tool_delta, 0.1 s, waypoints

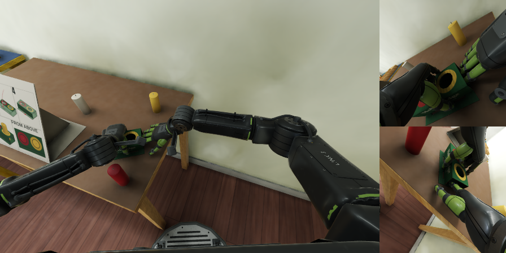R -98 581 354, 12 99 9, -97 10 22, 51, tips 69 88 87, 34 146 92, 6 161 92, -23 148 94, -49 123 83. L -254 546 352, -5 98 19, 23 20 -95, 56, tips 16 -2 124, 14 -101 125, 6 -45 63, -10 -43 56, -22 -42 51. Base. Camera 574, 0 79 62, 100 0 0

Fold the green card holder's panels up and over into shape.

R501496506505500499485t500500500i501492510m499502496r500501500l499501498 L500500500499500500485t499496500i500501500m500500500r500500500l500500500 B500500500
